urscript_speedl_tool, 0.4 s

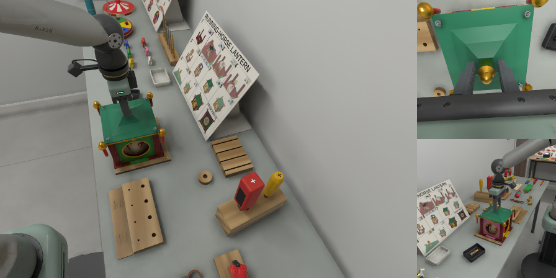R -200 502 489, 0 100 0, -35 0 94, 34. Base. Camera 684, 6 79 61, 100 -8 0

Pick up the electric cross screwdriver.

speedl(in_tool([0.000, 0.000, -0.022, 0.00, 0.00, 0.00]), a=5)
rq_move(152)
set_base([0.000, 0.000, 0.000])
